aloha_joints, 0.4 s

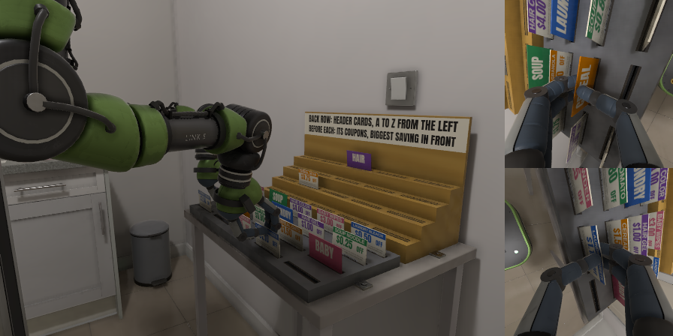R joints -22 -20 109 12 -92 22, 369 -88 35, 53 15 -83, 85 -9 52, 0, tips 0 8 135, 12 19 147, -12 19 147. L joints -10 -13 103 11 -96 10, 429 127 35, 53 -15 -83, -85 -9 -52, 0, tips 0 -8 135, 12 -19 146, -12 -19 146. Torso joints 791. Base. Camera 23 -637 305, 50 84 -20, 86 -51 -1
[-0.183, -0.229, 1.798, 0.198, -1.671, 0.177, 0.00, 0.000, -0.008, 0.135, 0.012, -0.019, 0.146, -0.012, -0.019, 0.146, -0.387, -0.352, 1.896, 0.213, -1.605, 0.377, 0.00, 0.000, 0.008, 0.135, 0.012, 0.019, 0.147, -0.012, 0.019, 0.147, 0.791, 0.000, 0.000, 0.000]

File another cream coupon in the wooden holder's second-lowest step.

[-0.172, -0.182, 1.954, 0.205, -1.873, 0.208, 0.00, 0.000, -0.009, 0.134, 0.012, -0.014, 0.145, -0.012, -0.015, 0.145, -0.357, -0.307, 2.039, 0.216, -1.797, 0.388, 0.00, 0.000, 0.007, 0.135, 0.012, 0.014, 0.146, -0.012, 0.014, 0.146, 0.791, 0.000, 0.000, 0.000]
